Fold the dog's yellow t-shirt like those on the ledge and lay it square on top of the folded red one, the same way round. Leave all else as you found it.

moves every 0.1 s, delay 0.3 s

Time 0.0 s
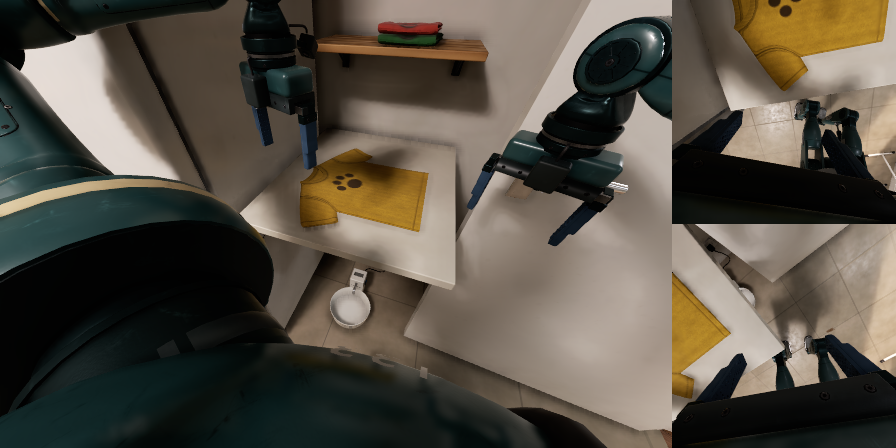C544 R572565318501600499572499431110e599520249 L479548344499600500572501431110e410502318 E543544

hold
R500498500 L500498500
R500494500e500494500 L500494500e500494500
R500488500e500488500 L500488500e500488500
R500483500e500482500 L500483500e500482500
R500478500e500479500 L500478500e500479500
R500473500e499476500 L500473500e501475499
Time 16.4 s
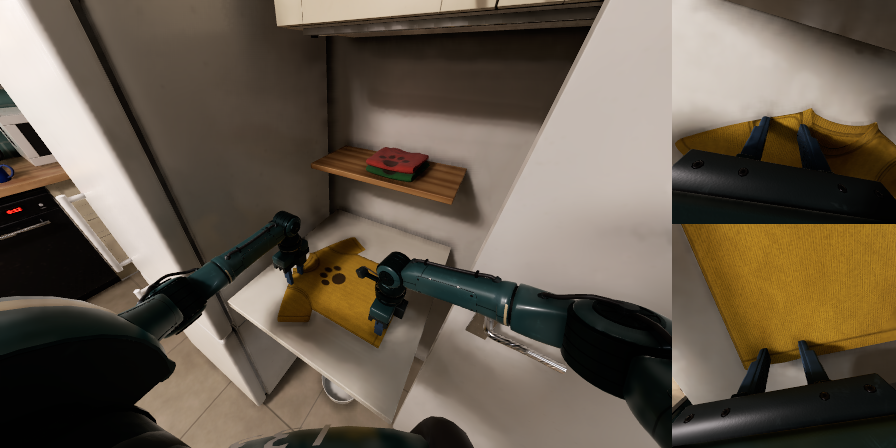C536 R532645334500600501554499584040e580564283 L468645376500600500554500584039e427589313 E522536

R501504500500500500496 L500504499499500501495
R501503500
hold
L500504500500500500500
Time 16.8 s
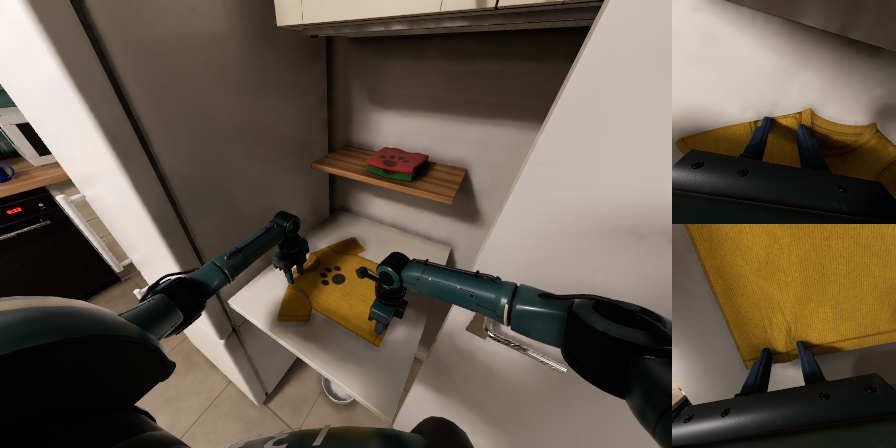C536 R532645334500600501553499585032e580564283 L468645376500600500554500584032e427589313 E522536

R501504500500501500496 L500504500500500500496
hold
R501503500
hold
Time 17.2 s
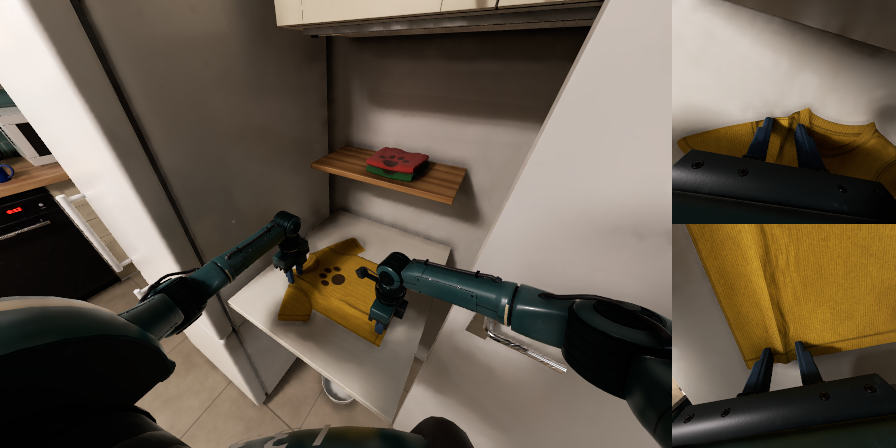C536 R532645334500600501553499585028e580564282 L468645376500600500554500584028e428589313 E522536

R501503500500500500496 L500504499499500500496
hold
hold
R501504500
R501504500499500500496 L500504499500500500496
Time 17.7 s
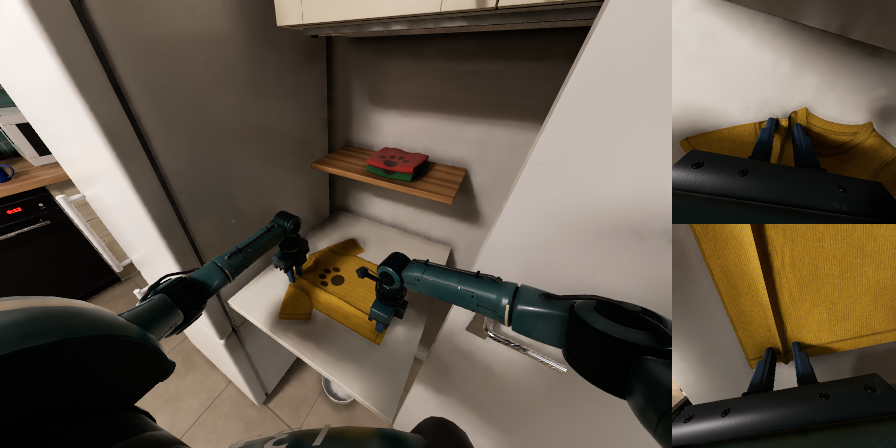C536 R532645334500600501554499584024e580564282 L468645376500600500554500584024e428589313 E522536

R501503500
L500505500
hold
R500504500500500499495 L500504499499500501495
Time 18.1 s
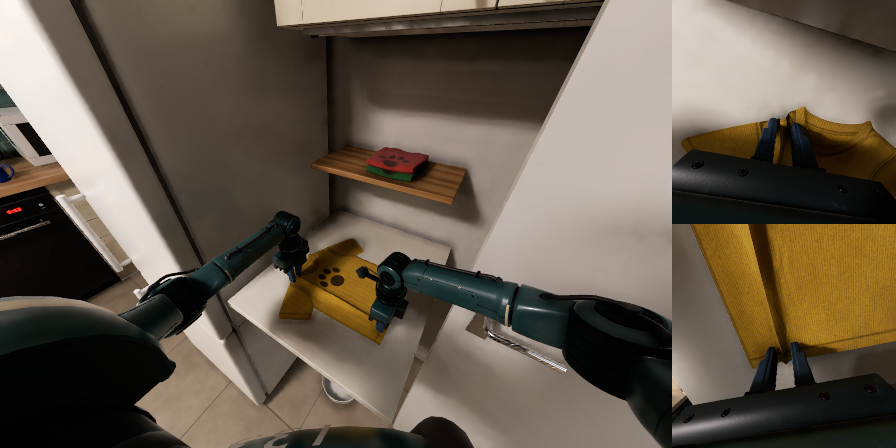C536 R532645334499600500554500584020e580564282 L468645376500600500554499584020e427589313 E522536

hold
hold
hold
R501503500500500500496 L500505500500500500496
hold
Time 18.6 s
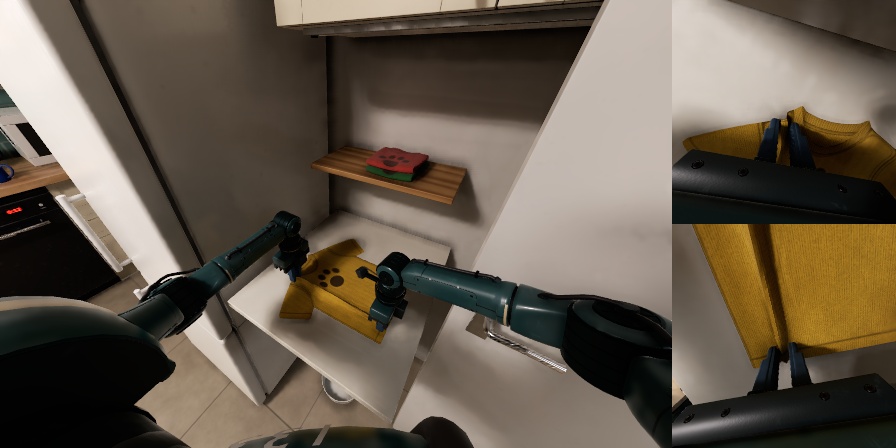C536 R532645334500600501554499584016e580564283 L468645376500600500554500584015e428589313 E522536

L499504499
hold
R501504500500500500497 L499504499499500500497
hold
